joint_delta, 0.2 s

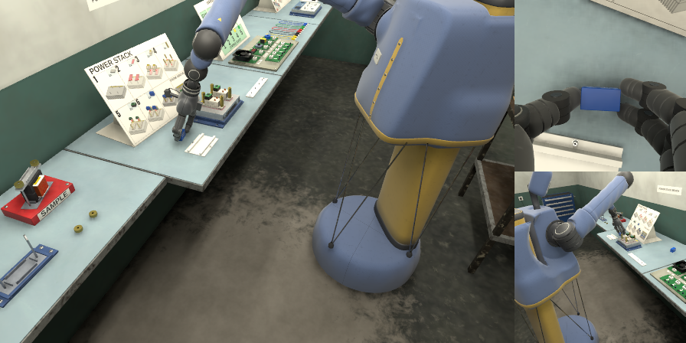R joints 116 4 -129 88 -58 9 -81, 896 40 849, 29 -10 -95, -29 -96 1, 39, tips 0 -31 177, 15 30 178, -15 30 178. Torso joints 562. Base. Camera 751 1184 1579, -10 -77 -63, -99 11 3

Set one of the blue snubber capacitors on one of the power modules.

R502500501500499501500482t500524491i500481494m500482495 B500500500
